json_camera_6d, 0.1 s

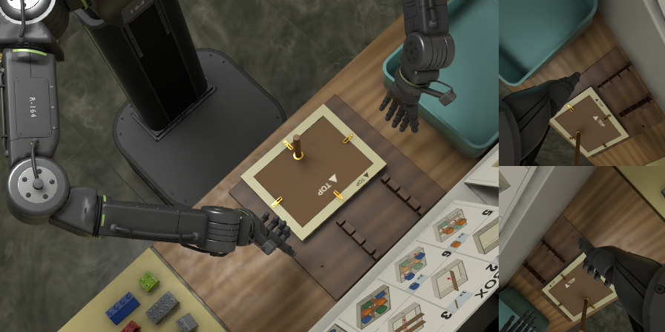R 79 95 1344, 75 -46 49, -9 66 75, 0, tips 54 81 67, 19 58 84, 4 60 88, -11 56 84, -26 50 72. L 261 -62 1399, -56 78 28, -38 6 -92, 25, tips 46 -87 63, 22 -121 81, 3 -129 85, -15 -122 82, -34 -103 71. Base. Camera 1457, -10 -34 -94
{"right": {"position": [0.079, 0.095, 1.344], "rotation": [0.660, 0.602, -0.449, -0.088, 0.656, 0.750], "gripper": 0.000, "thumb": [0.054, 0.081, 0.067], "index": [0.019, 0.058, 0.084], "middle": [0.004, 0.060, 0.088], "ring": [-0.011, 0.056, 0.084], "little": [-0.026, 0.050, 0.072]}, "left": {"position": [0.261, -0.062, 1.399], "rotation": [0.739, 0.619, -0.266, -0.379, 0.056, -0.924], "gripper": 0.025, "thumb": [0.046, -0.087, 0.063], "index": [0.022, -0.121, 0.081], "middle": [0.003, -0.129, 0.085], "ring": [-0.015, -0.122, 0.082], "little": [-0.034, -0.103, 0.071]}, "base": [0.000, 0.000, 0.000]}

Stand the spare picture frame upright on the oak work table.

{"right": {"position": [0.084, 0.097, 1.347], "rotation": [0.643, 0.688, -0.336, -0.224, 0.589, 0.776], "gripper": 0.000, "thumb": [0.054, 0.081, 0.067], "index": [0.019, 0.058, 0.084], "middle": [0.004, 0.060, 0.088], "ring": [-0.011, 0.056, 0.084], "little": [-0.026, 0.050, 0.072]}, "left": {"position": [0.261, -0.061, 1.400], "rotation": [0.740, 0.617, -0.266, -0.377, 0.055, -0.924], "gripper": 0.025, "thumb": [0.047, -0.087, 0.063], "index": [0.023, -0.120, 0.082], "middle": [0.003, -0.129, 0.085], "ring": [-0.015, -0.122, 0.082], "little": [-0.033, -0.103, 0.072]}, "base": [0.000, 0.000, 0.000]}
